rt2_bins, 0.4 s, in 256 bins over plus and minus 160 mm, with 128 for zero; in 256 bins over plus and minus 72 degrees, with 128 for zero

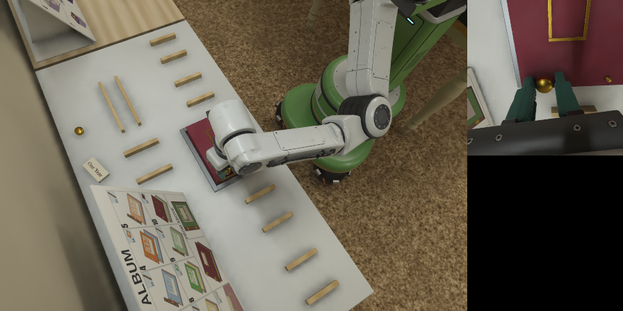R 791 192 54, 0 0 -100, -99 -14 0, 30. Base. Camera 966 440 773, -26 -34 -90, -87 50 6

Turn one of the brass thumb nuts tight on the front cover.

0 128 128 127 128 128 192 175 128 128 128
